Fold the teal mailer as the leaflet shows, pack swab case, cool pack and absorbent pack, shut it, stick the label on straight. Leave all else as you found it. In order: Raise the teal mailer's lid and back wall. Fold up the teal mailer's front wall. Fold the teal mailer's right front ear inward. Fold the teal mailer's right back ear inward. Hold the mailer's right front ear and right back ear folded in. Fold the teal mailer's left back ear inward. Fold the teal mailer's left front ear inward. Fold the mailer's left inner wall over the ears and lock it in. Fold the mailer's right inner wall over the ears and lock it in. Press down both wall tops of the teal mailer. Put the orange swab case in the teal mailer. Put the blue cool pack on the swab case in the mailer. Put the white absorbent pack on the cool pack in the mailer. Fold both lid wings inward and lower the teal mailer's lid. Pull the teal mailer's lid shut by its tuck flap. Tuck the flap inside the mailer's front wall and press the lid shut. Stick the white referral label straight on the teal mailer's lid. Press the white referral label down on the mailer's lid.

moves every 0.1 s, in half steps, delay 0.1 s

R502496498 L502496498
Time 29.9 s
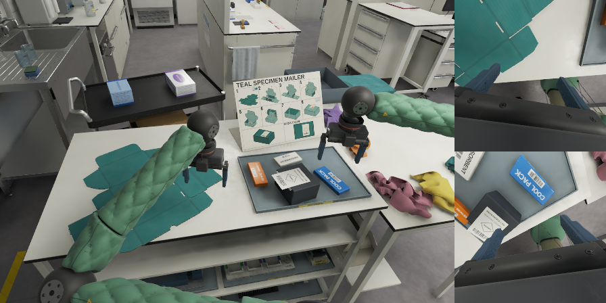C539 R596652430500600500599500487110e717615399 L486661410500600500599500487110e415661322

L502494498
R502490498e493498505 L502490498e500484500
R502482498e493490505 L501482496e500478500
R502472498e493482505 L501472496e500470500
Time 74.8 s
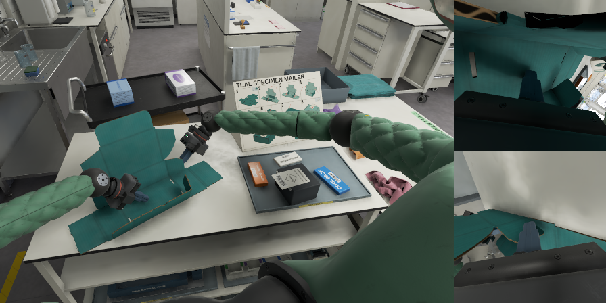C539 R456686457440566455551575543000e598619427 L432692420551576541560435546000e369603285

R500502425532502496500
R480504428532502496500
R459504443532502498500
R443506456532504498500e437464510
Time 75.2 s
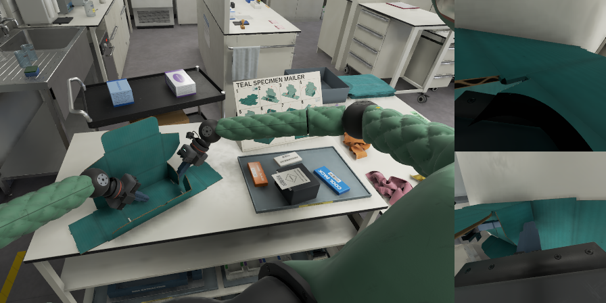C539 R455688443442576472554562557000e607613430 L432692420551576541560435546000e369603285

R437504477530504496500
R442502493526504497500
R464500501516504499500
R492500501
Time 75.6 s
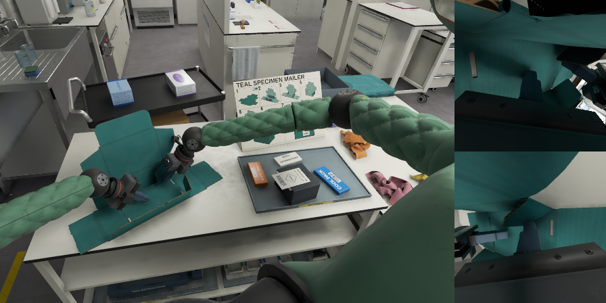C539 R442689439443581489556549567000e595605432 L432692420551576541560435546000e369603285

R524496499492500501500
R548492497480496502500
R565490508472494503500
R568488524470494502500e543538490
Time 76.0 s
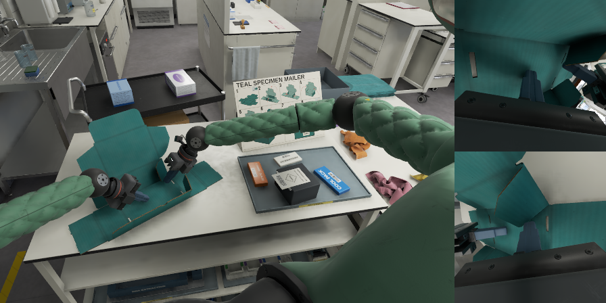C539 R448689439442580483556554563000e599606432 L432692420551576541560435546000e370603286

R562484537475496495500e524518496
R550472537483498483510e497486505
R543460522494496469507
R541446511509490460512
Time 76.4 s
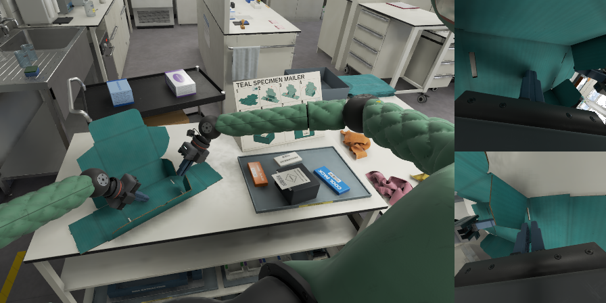C539 R459685446449580469558559555010e606608432 L432692420551576540560435546000e369603285

R528446499518476464500
R515452493521462474528
R504460489523452481500e434450504
R498464488522450486513e437452502
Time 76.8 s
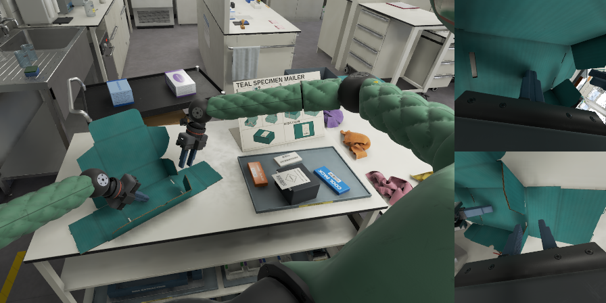C539 R464675446474592472557539573031e600593435 L432692420551576541560435546000e369603285

R496464491520450486500
R496466489520448488514
R496468491521448490500
R494474491519448492513
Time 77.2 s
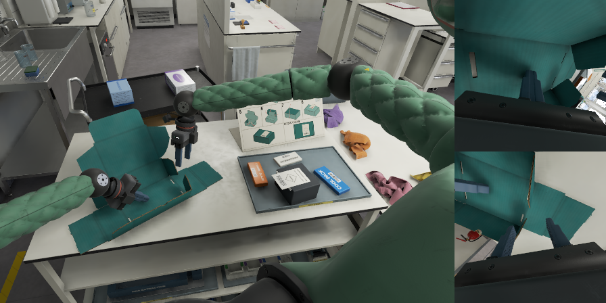C539 R463668444491597479528522593059e591583436 L432692420551576541560435546000e369603285

R493484493515448495500e452482493
R489490494514446497513e449486491
R487496496512446500500e458496492
R485500497511446502512e458504492
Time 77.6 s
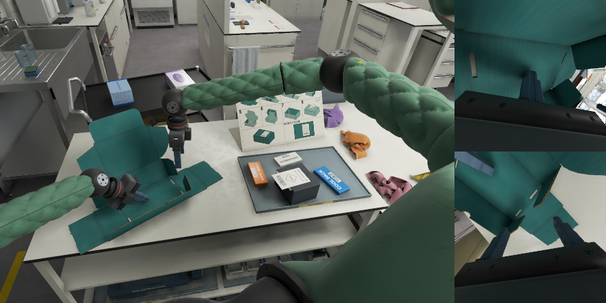C539 R460665443500599489492511599085e583577435 L432692420551576541560435546000e369603285

R485506497509446502500e462510491
R486502499509446502513e468506492
R487506496509446502500e468510492 Le507514517
R486504499509448502500e468510492
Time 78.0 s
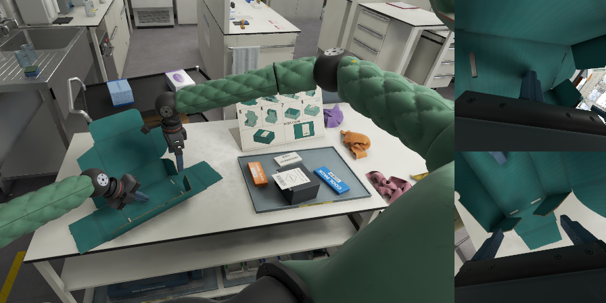C539 R457667442502600495455505589110e578576434 L432692420551576541560435546000e370603285

R490498500507466503500
hold
hold
hold
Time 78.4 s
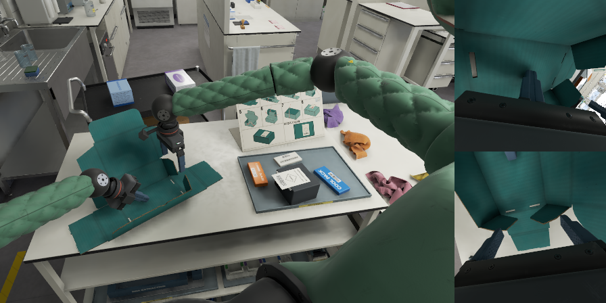C539 R455668442501600499438501578110e576576434 L432692420551576541560435546000e369602286

hold
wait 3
R508514500498500498500
R512530500
R510530500493500495500
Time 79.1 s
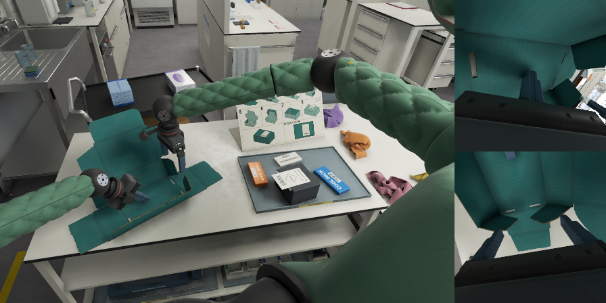C539 R456670442502600498438502578110e576576434 L432692420551576541560435546000e369602286

R506518499488500492500
R507508493490500492500
R512510486
R518512478
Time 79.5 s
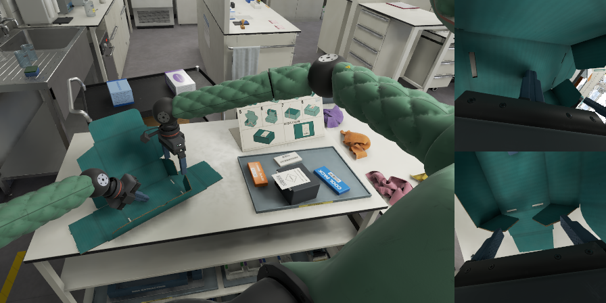C539 R457672442505600494438508578110e575579433 L432692420551576541560435546000e369602286

R521514474495500497500
R521514474493500495500e493514497
R516514479
R510518488500498500500
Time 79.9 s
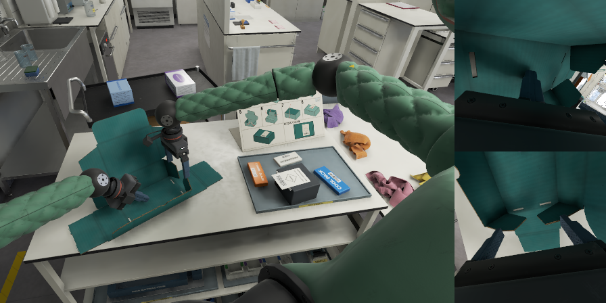C539 R460672438505600494439508578109e578579434 L432692420551576541560435546000e369603286

R505522493507498505487
R504524497505498503500
R502520498500500500475
R500522500
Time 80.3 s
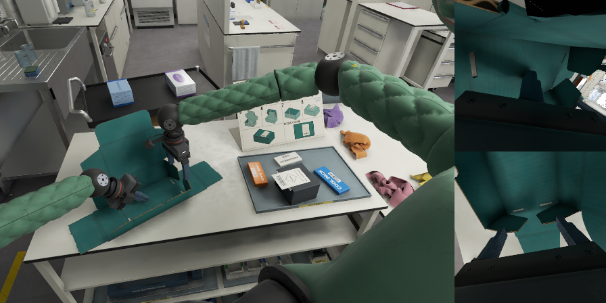C539 R460674437502600498438503578085e579579434 L432692420551576541560435546000e369603286

R498520500500500500488
R498524498
R498520498500498502500
R498522498500498502500
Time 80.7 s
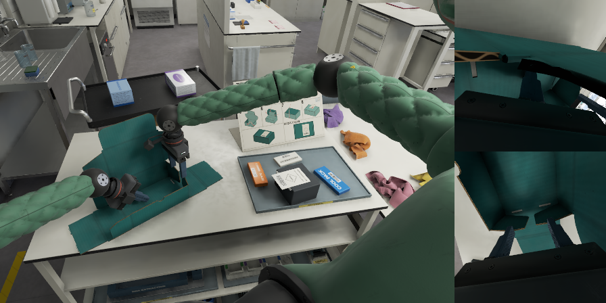C539 R459675438502600498438503579064e578580434 L432692420551576541560435546000e370603286

R499522496500500502500
R494524491
R489524486500500500505
R486526482
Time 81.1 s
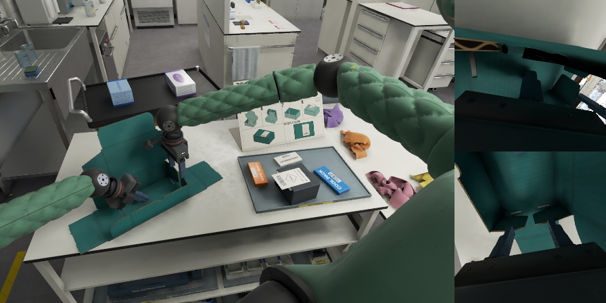C539 R458674438501600499438501579063e578580434 L432692420551576541560435546000e370603286

R486528482498498500510
R491530485
R493532487
hold
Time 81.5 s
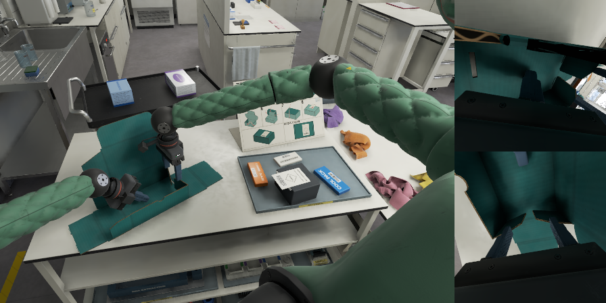C539 R455674435500600499437501578072e575580433 L432692420551576541560435546000e370603286

hold
hold
R506528499500502500495 L504500497
Re485514495 L495486495498500500500
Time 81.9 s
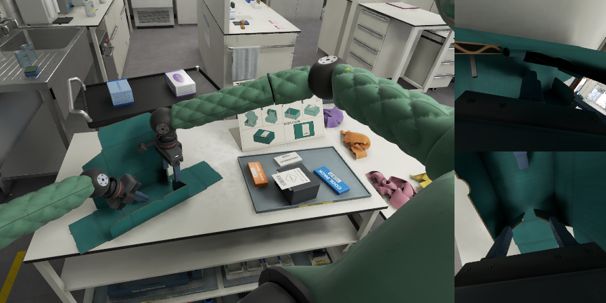C539 R454675434500600499437501578072e574581433 L432692420551576541560435546000e370603286

R506530499502500500500 L471478477
L442472454500498500500
L418478432502498498500e484486424
L402486421503500495500e484484417
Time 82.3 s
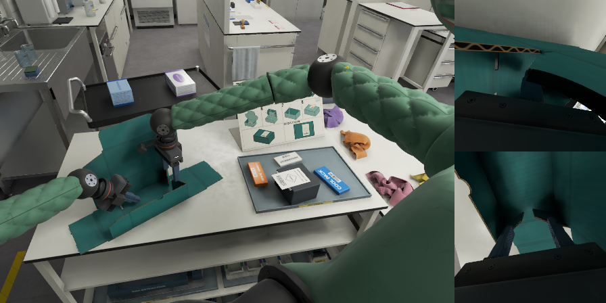C539 R453675434499600501438499578065e574579433 L424688414551576541559435547000e368601279

L394492422
L394492435
L396494457502500498500
L397496483503500495500
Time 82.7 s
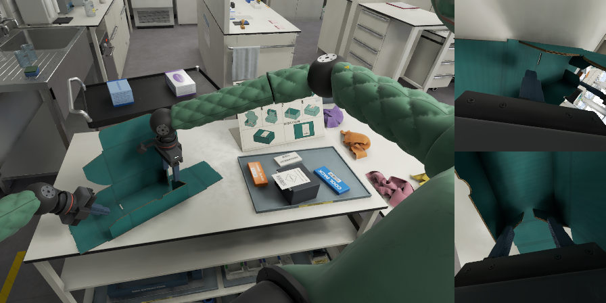C539 R453675434499600501438499578065e575579433 L402687400552574542558433546000e365597262

L409496527508500490500e507528527
L429496566512500486500e514542564
L471498585512500486500e518546582
L512498575506500491500
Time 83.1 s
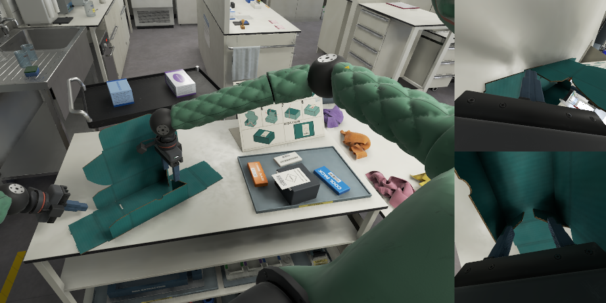C539 R453675434499600500438499578065e575580433 L384687407558567546552426542000e366601263

L546494536504500497500
L557490489
L561494458502498510500
L562498452504500520500
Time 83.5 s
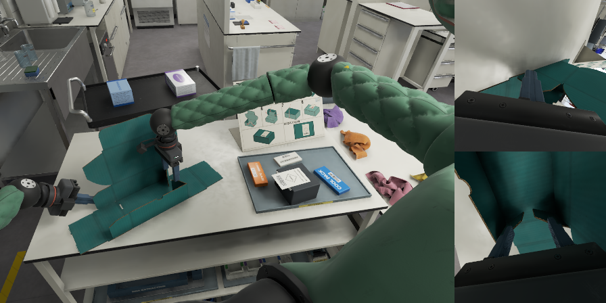C539 R453675434499600501437499578065e575579433 L393686411560565548551424540000e367604268

L569502465503500526500
L574506484502498530500
L575506508502496532500e496474535
L571506529504496534500e501480559
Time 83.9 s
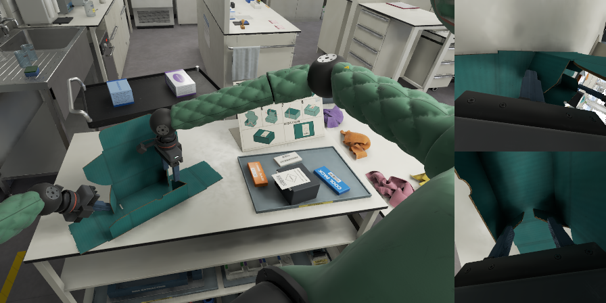C539 R453675434500600500438500578065e575580433 L407687406545574550564434539000e365598263

L557506552504496534500e507490580
L539506564504496534500e512502585
L519504559503496526500e511506571
L505502540501496516500
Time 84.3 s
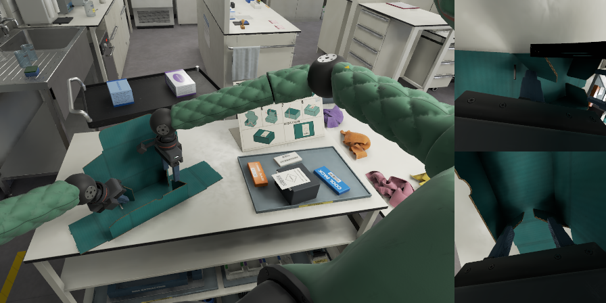C539 R453675434499600500438499578065e574580433 L417689417526580554577449539000e365594275

L499498506501498504500
L499494476500502492500
L490494447498504480500
L476492435494506471500
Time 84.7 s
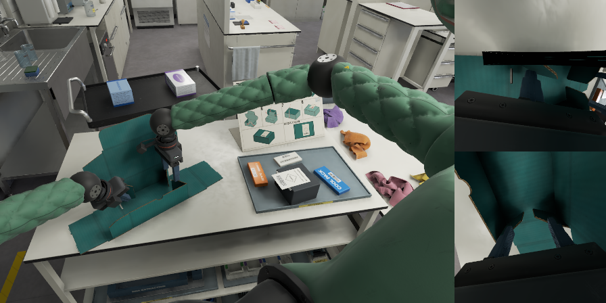C539 R453675434499600501438499578065e574579433 L416689416526580554576449539000e366594277

L458490439496506466500
L449488457496504468500
L465492476498502480500
L489496494
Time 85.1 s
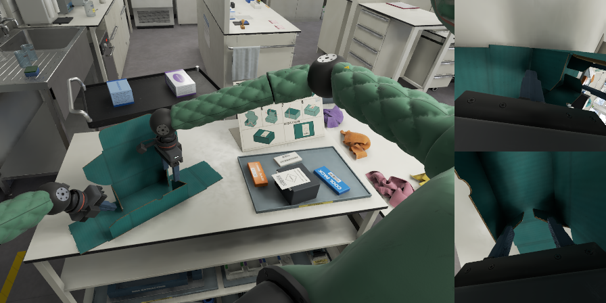C539 R453675434499600500438499578065e575580433 L407687405545574550565435539000e364595265

hold
hold
hold
hold
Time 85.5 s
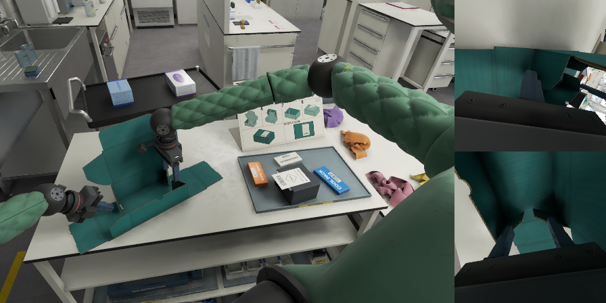C539 R453675434499600500438499578065e575580433 L407687405546573550564434539000e364595263

L493496452493500493500
L486496407486500488500e495484442
L488496380484500489500e494474428
L503494385485500495500
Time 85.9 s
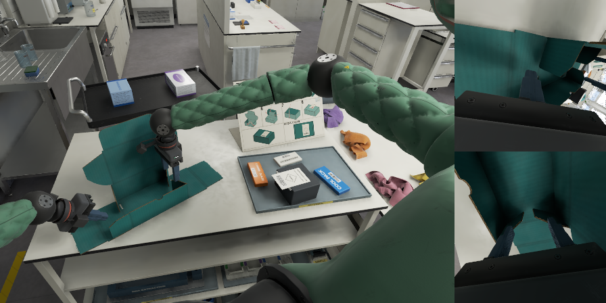C539 R453675434499600501437499578065e574579433 L405687393549574546561433543000e364593256

L531496392484500503500
L559498412485500509500
L575498447490502510500
L575496490494502509500
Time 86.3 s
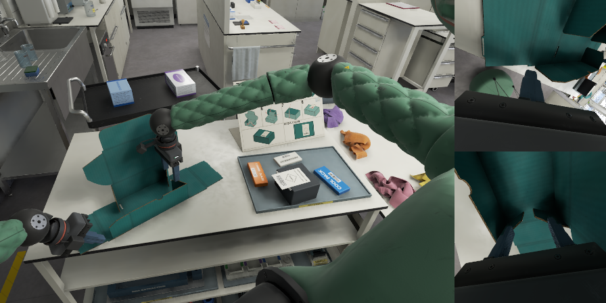C539 R453675434499600500438499578065e575580433 L412687373547580538562439550000e363587242

L548494530
L515492556
L482494568496500503500e498510565
L468500569495500505500e500508573
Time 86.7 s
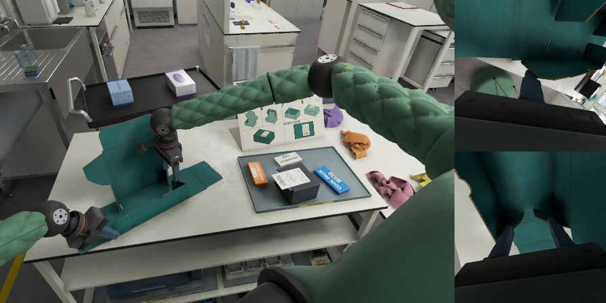C539 R453675434499600500438499578065e574580433 L419686380545582536564442550000e363589248

L477504572493500507500
L500506573494500509500
L527506570494498509500
L546508561494498511500
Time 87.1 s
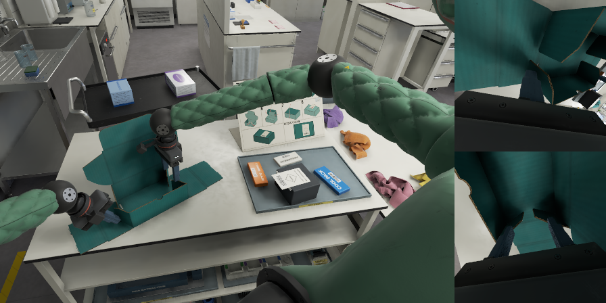C539 R453675434499600501438499578065e574580433 L416687394541586532567448553000e363590263

L564508539492500512500
L573508519492500510500e510506565
L558504503495500507500
L532500498
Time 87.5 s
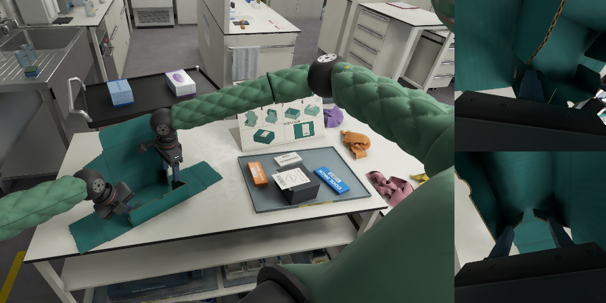C539 R453675434499600500438499578065e574579433 L428689402535590527570456556000e365592277

L498498498500500500500
L467494500503500495500
L443490490507500493500
L432490476507500493500
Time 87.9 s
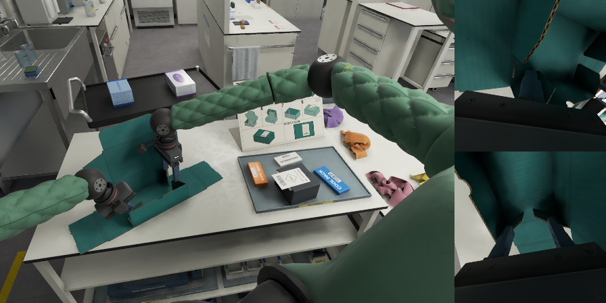C539 R453675434499600500438499578065e574579433 L426689402535589528570455555000e365592278

L429488456504502497500
L428486442499504504500e492482447
L408486434489508518500e492470457
L385486432479512530500e493464473
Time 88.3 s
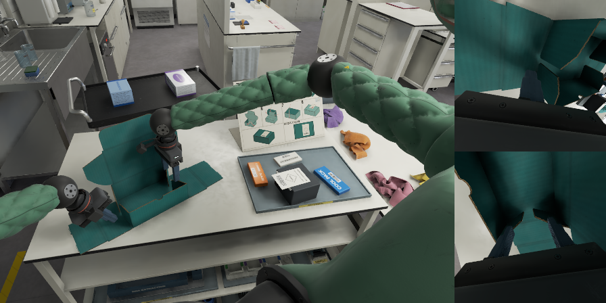C539 R453675434499600500438499578065e575579433 L411687392536589529571454553000e363590265

L371486431475514539500
L376490434473514540500
L405510449473510540500
L441532466474506535500
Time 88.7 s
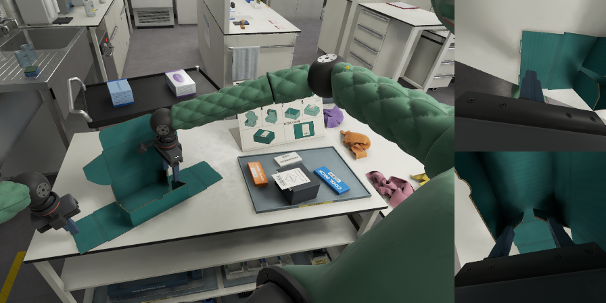C539 R453675434499600500438499578065e575580433 L385685378513599510584483552000e362583257

L475528486482504524500
hold
hold
hold
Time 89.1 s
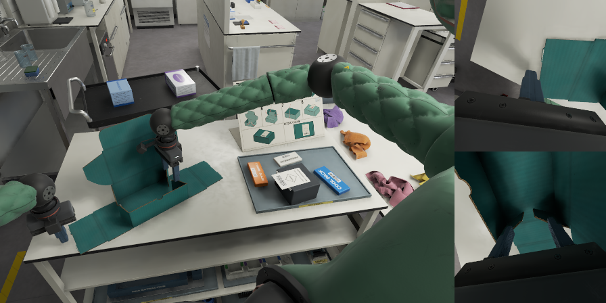C539 R453675434499600500438499578065e575580433 L380690376500600500586500550000e362583261

L504508501
L507520503
L507520503
L507510503
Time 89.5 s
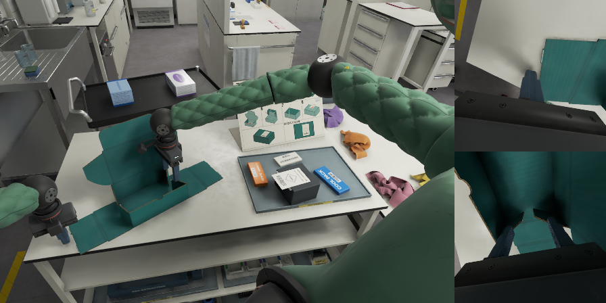C539 R453675434499600500438499578065e575580433 L380693376500600500586500550000e362585262

L509502504e502502522
L511498506
L511498506
L509498504
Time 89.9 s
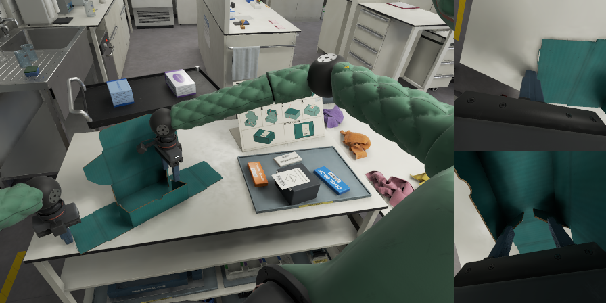C539 R453675434499600500438499578065e575579433 L382694377500600500586500550000e363584264

hold
hold
L505498503
hold
L507498503
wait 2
L507492505507500505500
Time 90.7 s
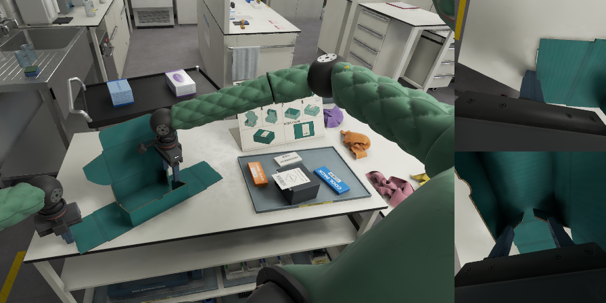C539 R453675434499600500438499578065e574579433 L382694377500600500586500551000e363584265

L507488505517500513500
L507486505533500524500
L509488502545500534500
L511486502552498537500
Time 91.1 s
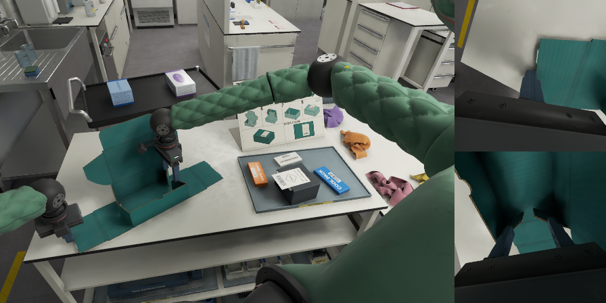C539 R453675434499600501437499578065e575579433 L382693378490599511586503551000e362584260

L511484506553492531500
L511484506549474501500
L515484505547462469500e502502457
L514476508542472453500
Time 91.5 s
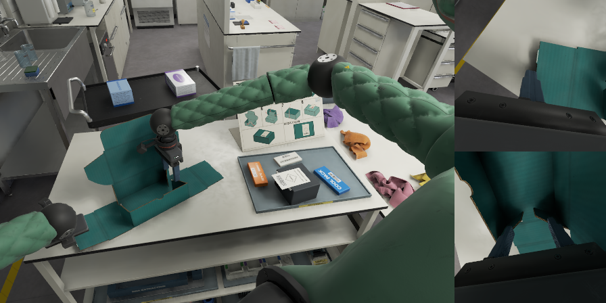C539 R454675434500600500437499578065e575580433 L383691378471586541580499559000e363586249

L516470509536490454500
L519462515529502460500
L523464516520510466500
L526468519511514470500
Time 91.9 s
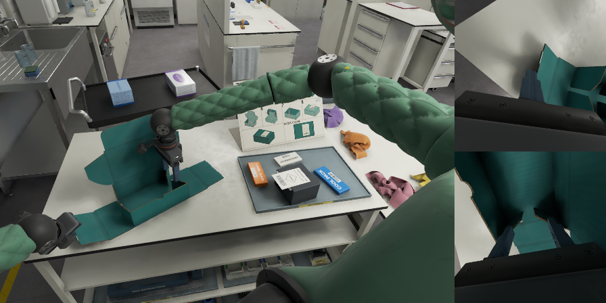C539 R454675434500600501438499578065e575580433 L385685380491580559566461564000e363584238

L526476518503516471500
L526480519499518472500
L522494518499520474500
L521508516497520474500e499522529
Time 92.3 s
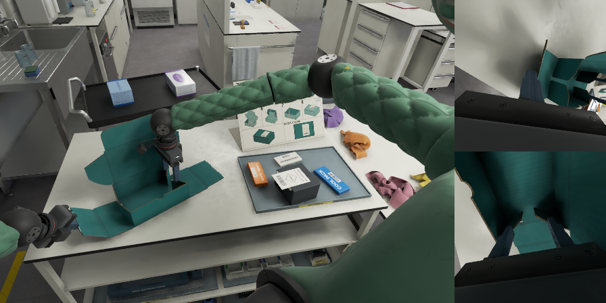C539 R454675434499600500438499578065e575580433 L390680383514577562563445555000e363581238

L519516515498520476500e501536528
L523520514497520474500e504550530
L524528518494524471500
L528536519493528465500
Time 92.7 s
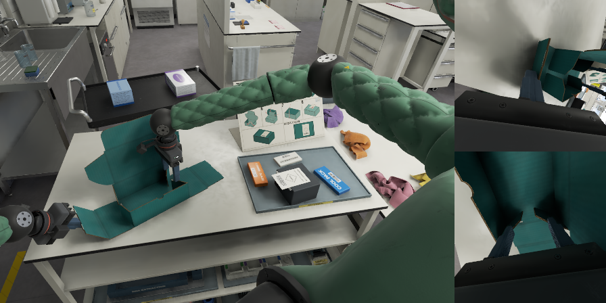C539 R454675434500600501438499578065e574580433 L393683386536574557559435548000e363586242

L526516518495522472500
L520486510497514482500
L518460511
L521454512500502498514
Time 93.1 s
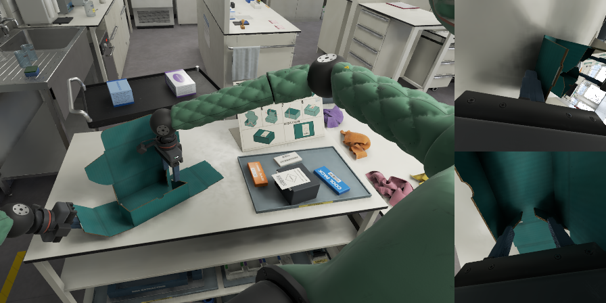C539 R453675434499600501438499578066e575579433 L397687390557567547553426542000e364594249

L526456518
L528462519500500500531
L531472523
L530480521e499500529
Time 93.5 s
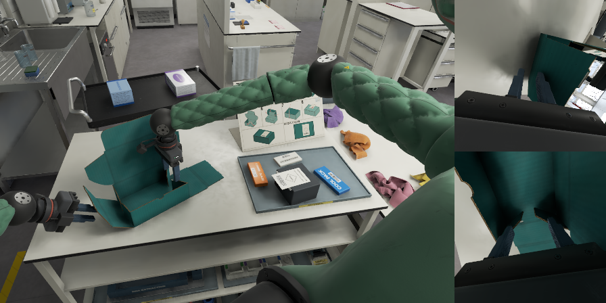C539 R454675434500600500438500578065e574580433 L401679393558567546552426542034e363592251

L521488514
hold
hold
hold
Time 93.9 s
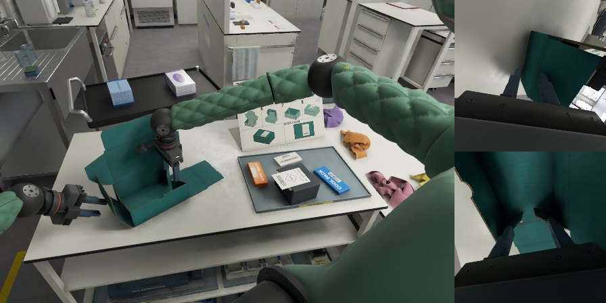C539 R454675434500600500438499578065e574580433 L405676396558567546552426541034e363591253

L519498513500500500518
L536498528500500500534
L545498534
L547494534498500502515
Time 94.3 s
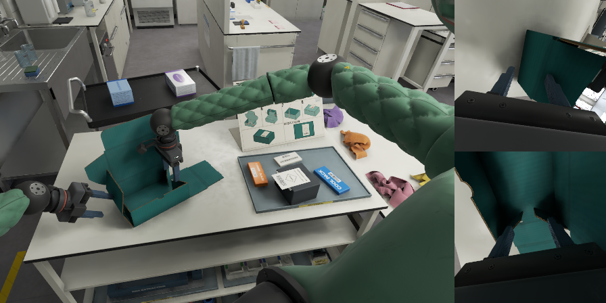C539 R454675434500600501438499578065e575580433 L409676399559567546552425541068e363592256

L552490539495500507500
L561488543490500512500e504490573
L549494533484500521500e503476579
L532506518477500529487e503466579
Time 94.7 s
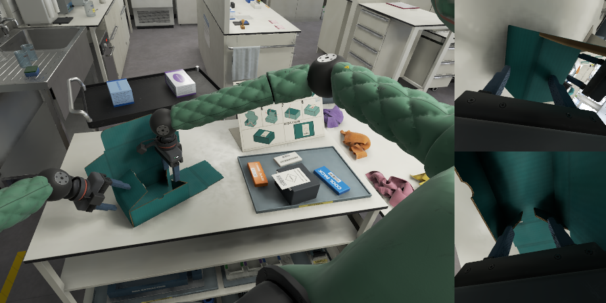C539 R454675434500600501438499578066e574579433 L419675407554572543556431545074e364592266

L513518506469500540500
L504524499460500548477
L497530496459500551500
L500534498462500548495
